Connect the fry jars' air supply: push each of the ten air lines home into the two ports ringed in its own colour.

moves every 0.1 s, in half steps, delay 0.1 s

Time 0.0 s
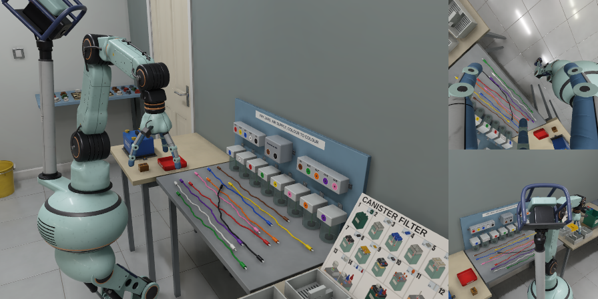C521 R450613518500600499420500561142t500418647i571541647m429541647e395541586

hold
B501499499
B502495495
B504490490
B506485485
B508480481
B509476477
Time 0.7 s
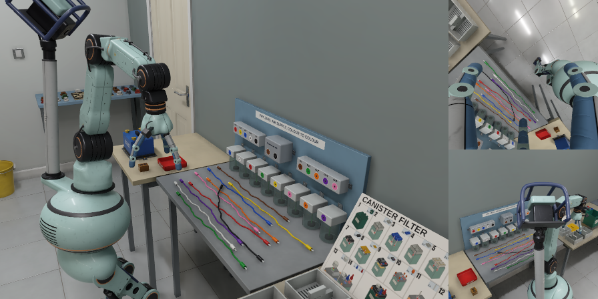C521 R452613514500600499423500563142t500418647i571541647m429541647e401541583

B510473474
B511470471
B513467468
B514465465
B514464464
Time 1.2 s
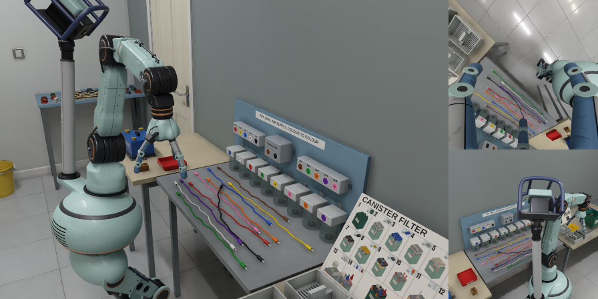C521 R459613501500600499430500572142t500418647i571541647m429541647e417541575

B514463464
B514463464
B513463464
B513465466
B512468469
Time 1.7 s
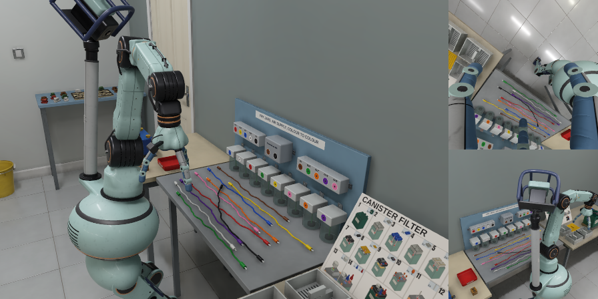C521 R466613483500600499441500581142t500418647i571541647m429541647e433541562

B511471471
B510474474
B509478478
B507481482
B506486486
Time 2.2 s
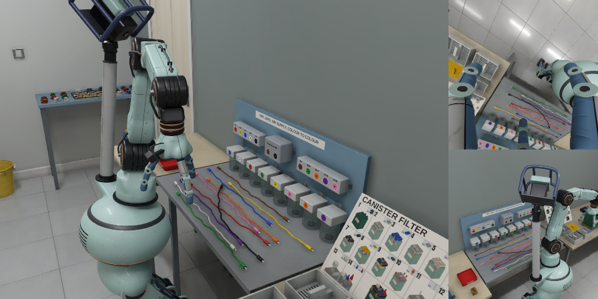C521 R468613470500600499449500586142t500418647i571541647m429541647e444541553

B504491491
hold
hold
hold
hold
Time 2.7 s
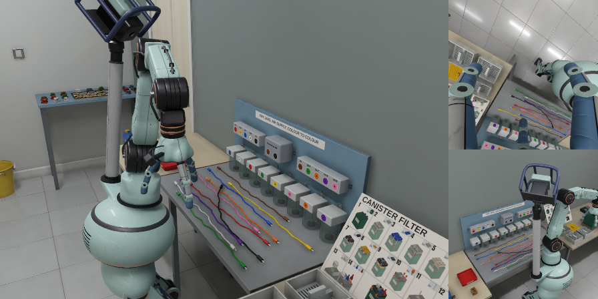C521 R469613467500600499451500587142t500418647i571541647m429541647e445541551

hold
hold
R498508499e500508500
R498524499e502526501
R498538499e502542501
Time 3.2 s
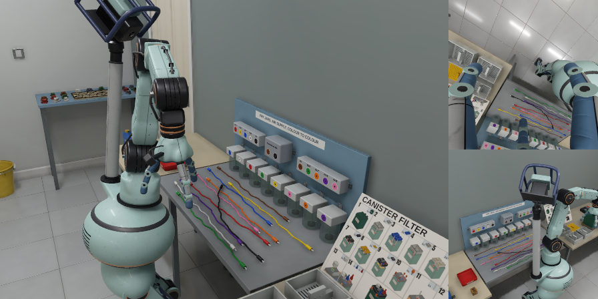C521 R469614467499600499451500587142t500418647i571541647m429541647e445543551

R498548499500500500500e502548501
R500548500e502544501
R504544502e502542501
R504532502e502540501
R500516500e499530502
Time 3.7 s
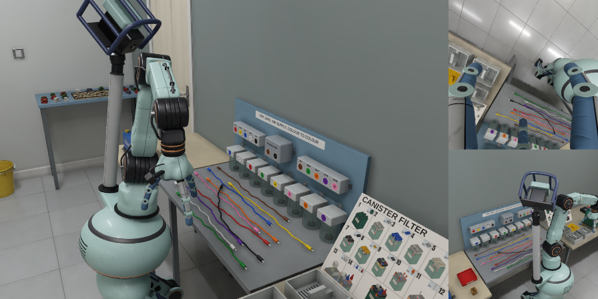C521 R469627467499600499451500587142t500418647i571541647m429541647e446555551

hold
hold
R502502501
hold
R500502500t500503500i497498500m503498500
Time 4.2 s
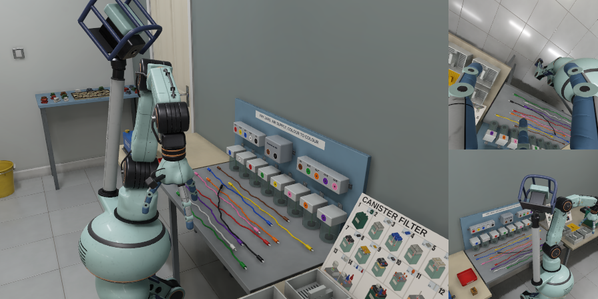C521 R469628467499600499451500587142t500418647i571541647m429541647e446556552

R506508514t500512500i490494500m510494500
R512518533i490494500m510494500
R516524544500488500500t500510499i491495499m509495499
R518526545500476500500t500506500i491495500m509495500
R517524542500468500500t500505500i490495500m510495500
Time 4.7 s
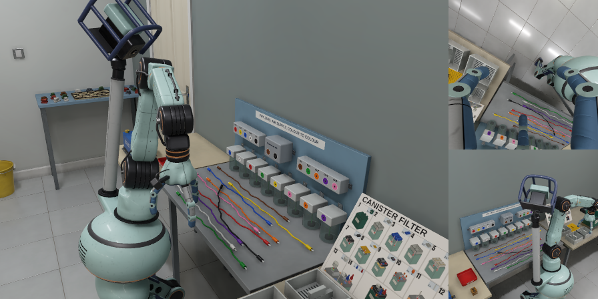C521 R471631473499600499448501585121t500431647i560534647m441534647e446556556

R516522539501464498500t500505500i490494500m510494500
R514522538501462498500t500507500i490494500m510494500
R514520538500462500500t500508500i490494500m510494500
R514520538500462500500t500508500i490494500m510494500
R514520538500462500500t500508500i490494500m510494500
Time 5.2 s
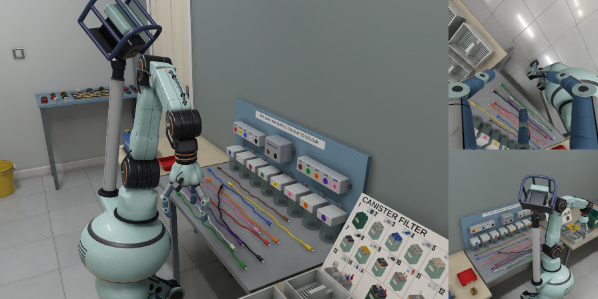C521 R476638485500600499420500560089t500442647i543525647m457525647e444555565

R514520538501462498500t500509500i490494500m510494500
R514520538501462498500t500509500i489494500m511494500
R514518538500462500500t500511500i489494500m511494500
R514516538500462500500t500512500i495497500m505497500
R515516541502462501500t500512500i495497500m505497500
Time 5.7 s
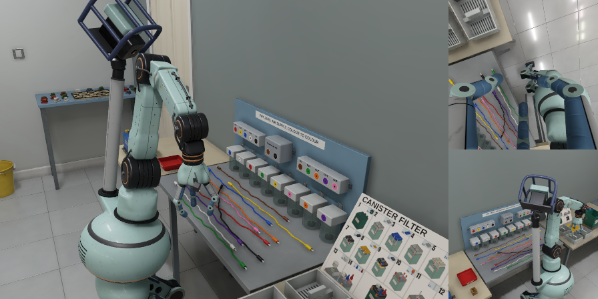C521 R480643496500600499404500527055t500457647i528516647m472516647e441554571

R515516541500462500500t500512500
R513514540501464498500t500508498i488493496m512493496
R514512543501462498500t500503500i499499500m501499500
R514510543500462500500t500502500
R512510542500462500500
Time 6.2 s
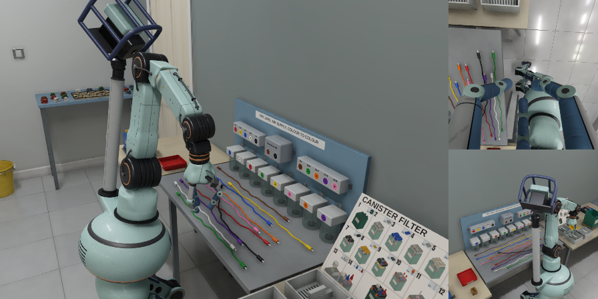C521 R484647508500600499400500491036t500470646i521512646m479512646e437554577

R512510542503462499500
R512510542503464499500i501501500m499501500
R515508541500464500500
R514508543500462500500
R512510542501462498500
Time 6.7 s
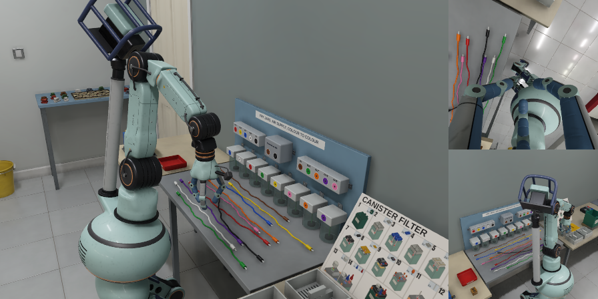C521 R487650520500600499410500457040t500472646i524514647m476514647e433554580

R512510542501462498500
R514510543500462500500
R514508543500462500500
R514508543502462501500
R512510542503462499500
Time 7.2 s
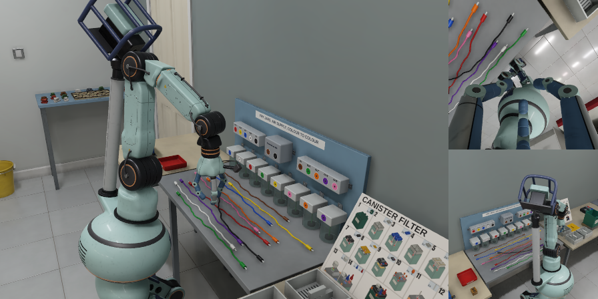C521 R491653531500600499431499427040t500472646i524514647m476514647e428554581

R514510543501462498500
R515508541500464500500
R513510540502462501500
R512510542503462499500
R512510542501464498500
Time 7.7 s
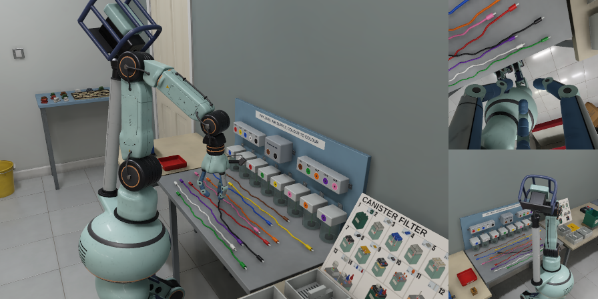C521 R495655543500600500462500407040t500472646i524514647m476514647e426554580

R512508542500464500500
R514508543500462500500
R515510541503462499500
R513510540503462499500
R513510540500464500500
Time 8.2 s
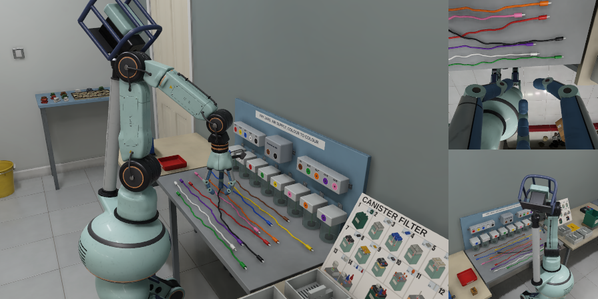C521 R499658555500600500498500400040t500472646i524514647m476514647e425554577

R514508543500464500500
R514508543501462498500
R513510540503462499500
R512510542502462501500
R512510542500462500500
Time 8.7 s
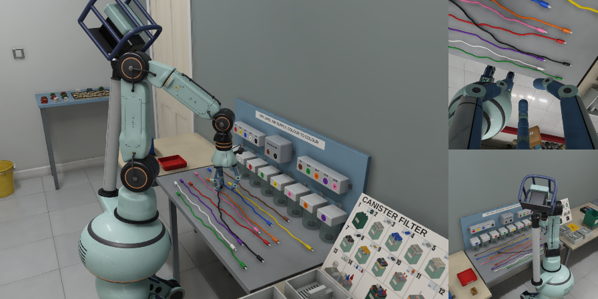C521 R502661567500600500534500406040t500472646i524514647m476514647e428553575

R510510543501462498500
R507510544503462499500
R503510544502462501500
R498510544500464500500
R492510543501464498500
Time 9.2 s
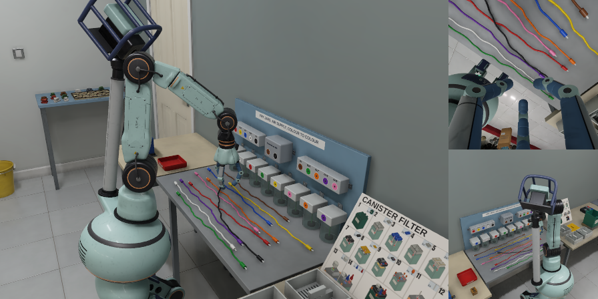C521 R504663579500600500565500424040t500472646i524514647m476514647e431553573

R486510542502462501500
R482510540502462501500
R479512537500462500500
R475510537500462500500
R473510536502464501500
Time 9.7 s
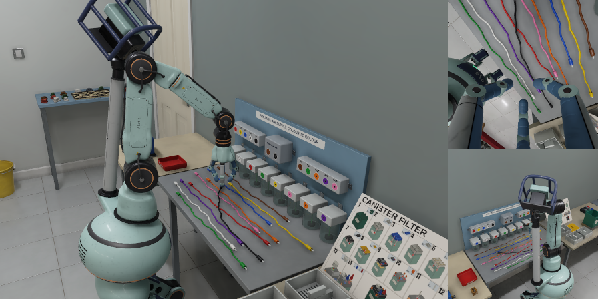C521 R500666590500600499588500452040t500472646i524514647m476514647e431553571

R471510535502462501500
R472510533502462501500
R474510534502464501500
R473510536500462500500
R473510536500462500500
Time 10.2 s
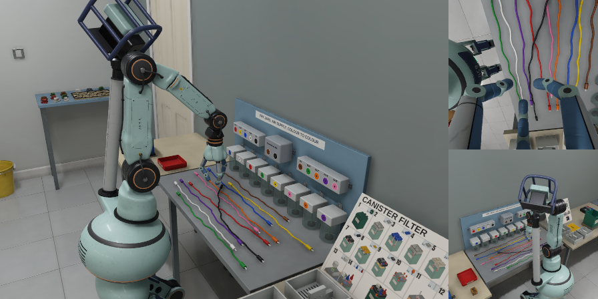C521 R492669600500600500599500486040t500472646i524514647m476514647e430553569

R471510535502462501500
R472510533502464501500
R474510534502462501500
R473510536500462500500
R473510536500462500500
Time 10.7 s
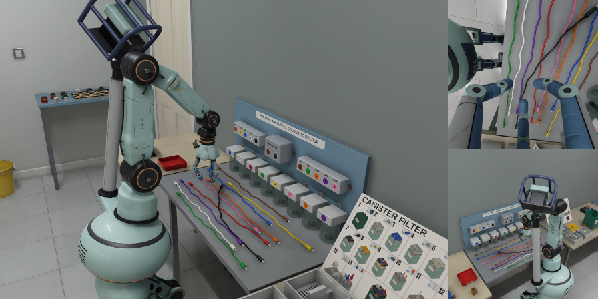C521 R484672610500600500597500523040t500472646i524514647m476514647e432553568

R471510535502462501500
R472510533502464501500
R474510534502462501500
R473510536502462501500
R473510536500464500500
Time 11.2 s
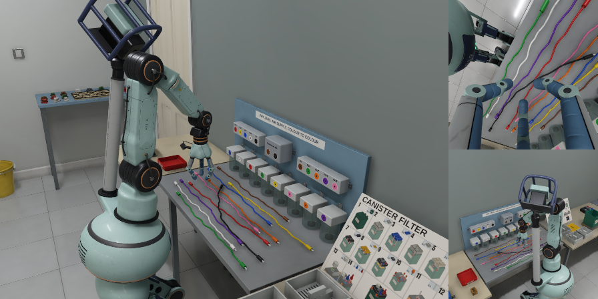C521 R476675619500600500583500556040t500472646i524514647m476514647e436554570

R474510534500462500500
R474510534502462501500
R471510535502462501500
R473510536502462501500
R473510536500464500500
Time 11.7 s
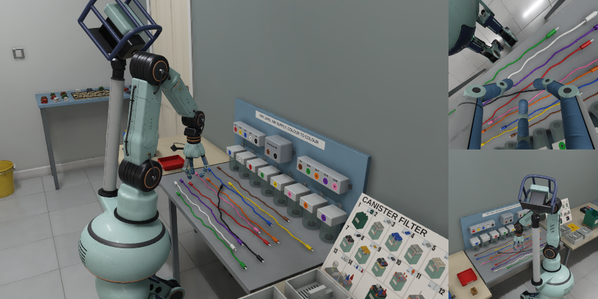C521 R469677628500600500560500580040t500472646i524514647m476514647e439554573

R473510536500462500500
R473510536502462501500
R473512536502462501500
R476512535500462500500
R478512534500464500500
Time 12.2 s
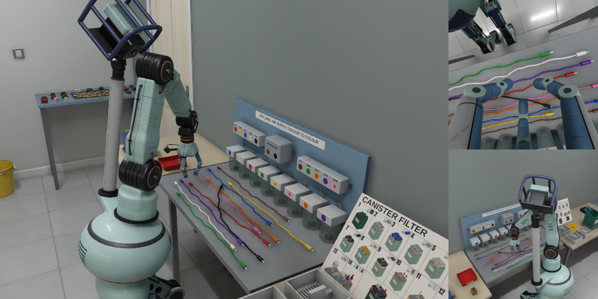C521 R461681639500600500525500597040t500472646i524514647m476514647e442556582

R484510523502476501500
R493504510502490501500
hold
hold
R493506514499486502500
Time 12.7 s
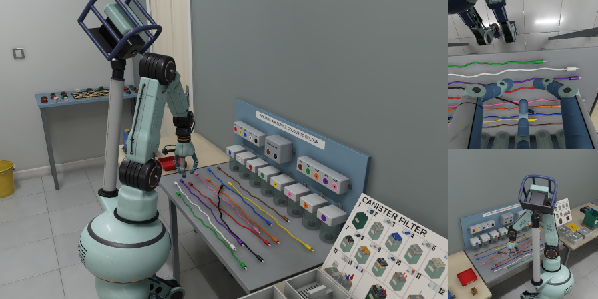C521 R458682643500600500510500600040t500472646i524514647m476514647e443556585

R483514529499470502500
R478518538500462500500
R478518538500462500500
R480518535500462500500
R480520535502462501500
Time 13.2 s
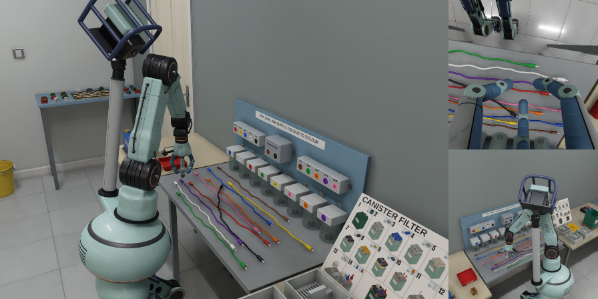C521 R454686651500600499480501598040t500472646i524514647m476514647e445560595

R482520536502464501500
R482520536500462500500
R479520537500460500500
R479520537502462501500
R482522536502462501500
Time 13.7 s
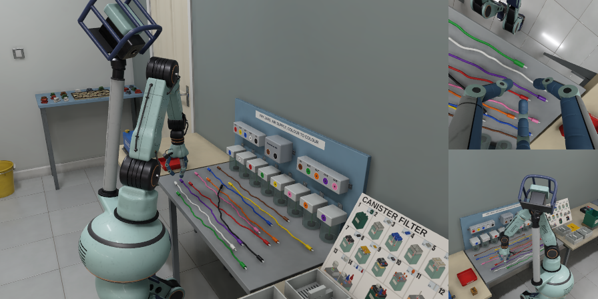C521 R448692661500600499446501584040t500472646i524514647m476514647e445564606

R482522536500462500500
R481526533500462500500
R484528532502464501500
R486536529502468501500
R486544524500472500500
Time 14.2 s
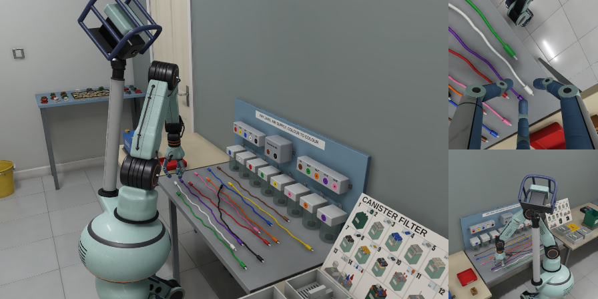C521 R444698670500600499422500563040t500472646i524514647m476514647e444568614

R492546516500484500500
R496542507
R500524500
hold
hold
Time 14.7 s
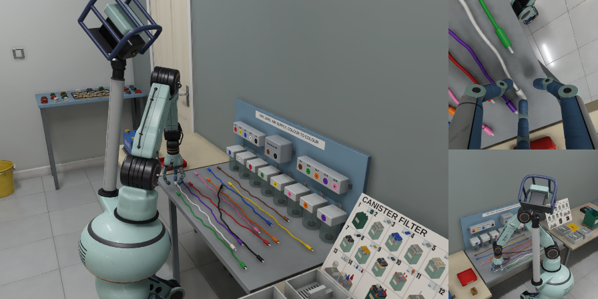C521 R441709673500600499415500552040t500472646i524514647m476514647e444575624

hold
hold
R504502502t500504500i495497500m505497500
R506502505
R508504506t500504500
R508504506t500503499i496498498m504498498
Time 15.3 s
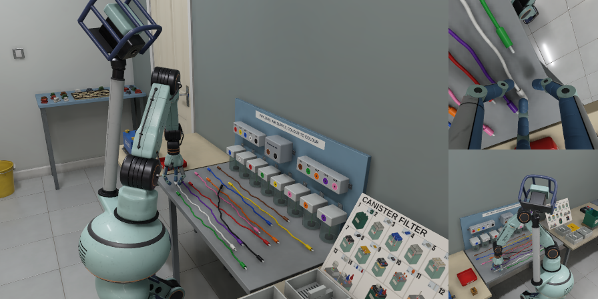C521 R442709674500600499415500552032t500475646i520512647m480512647e444575624

R508504506503500499500t500511496i486492493m514492493
R508504506t500501500i497498499m503498499
R508504506t500507498i491495496m509495496
R507506508t500496503i507504504m493504504
R508506506t500497502i507504503m493504503
